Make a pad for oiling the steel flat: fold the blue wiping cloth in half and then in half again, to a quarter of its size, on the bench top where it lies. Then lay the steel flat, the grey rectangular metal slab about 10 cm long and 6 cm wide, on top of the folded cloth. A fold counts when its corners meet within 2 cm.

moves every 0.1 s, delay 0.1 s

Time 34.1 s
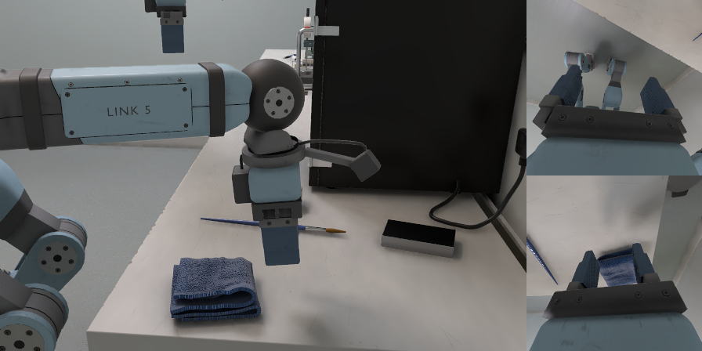C521 R510576395511599501494502400053e407528369 L459535516500600500515500401094e433501612

R541500530498507493511
R541500530498507494500
R542500529498508494511
R541500528498508493500
R539500527498508492510
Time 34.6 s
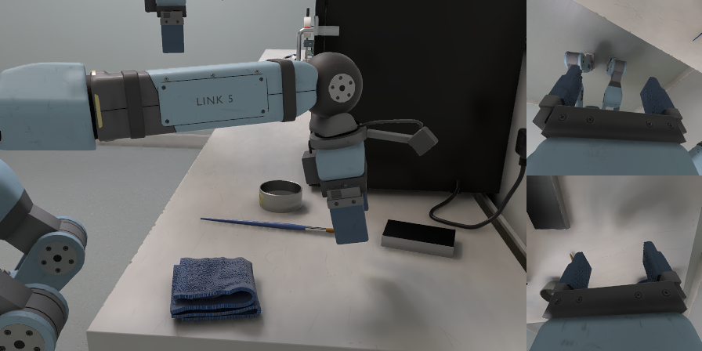C521 R533576411522597495480500402084e426532389 L459535516500600500515500401094e433501612

R536501525498508492500
R534503524498508493500
R532507522499506495500
R529512520499504496500
R521513515499503497500
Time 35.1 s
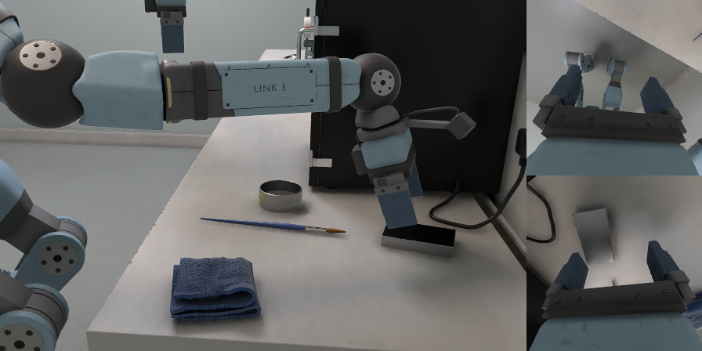C521 R555578426533594488466500406094e443529415 L459535516500600500515500401094e433501612

R513511509
R506506504
R501503501500500499500
hold
R500500499
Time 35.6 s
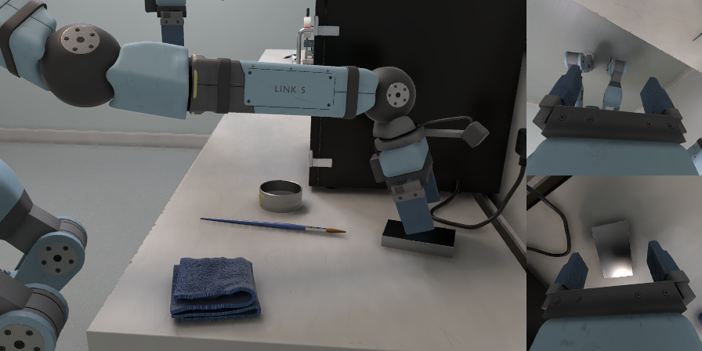C521 R560582429535593487464500407094e445528421 L459535516500600500515500401094e433501612

hold
hold
R500505500
R501510500500500500493
R502515501
R502517501500500500491
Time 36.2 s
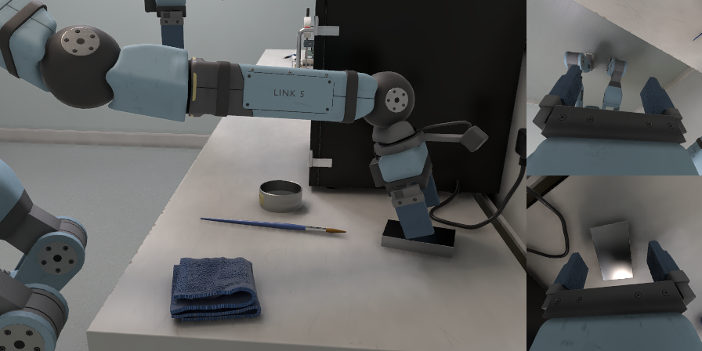C521 R560585429535593487464500407094e446528423 L459535516500600500515500401094e433501612

R501515501
R501511501
hold
R500501500
hold
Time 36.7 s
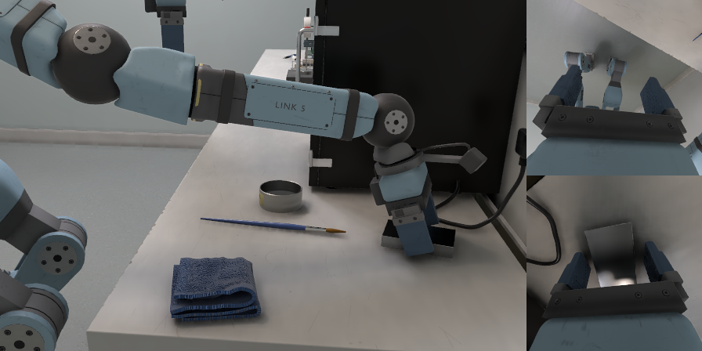C521 R561591430535593487464501407085e447528427 L459535516500600500515500401094e433501612

R500501500500500500460
R500501500500500500460
R500500500500500500460
R500500500500500500460
R500500500500500500490
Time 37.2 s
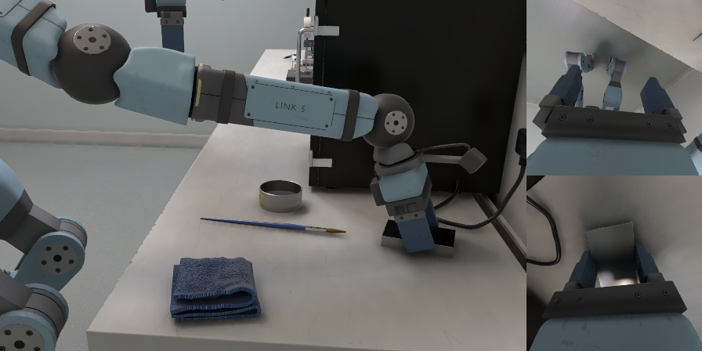C521 R561591430535593487464501407060e447528427 L459535516500600500515500401094e433501612

R500500500500500500490
R500500500500500500490
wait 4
R498492499
R496484498500499500500
R492471495e491501469
R484462492500499500500
